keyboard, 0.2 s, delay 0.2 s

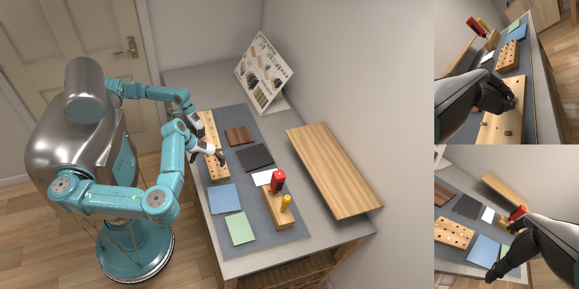R -41 962 697, 0 100 0, 100 0 -4, 96, tips 15 -12 123, 21 106 124, 4 106 125. L -99 1168 1008, 0 100 0, -77 0 64, 1, tips 15 -39 124, 24 -57 126, 7 -51 125. Base. Camera 1219, 0 78 63, 100 0 0

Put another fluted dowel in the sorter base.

L> z14 thumb 0 4 0 index 0 -2 0 middle 0 -7 1
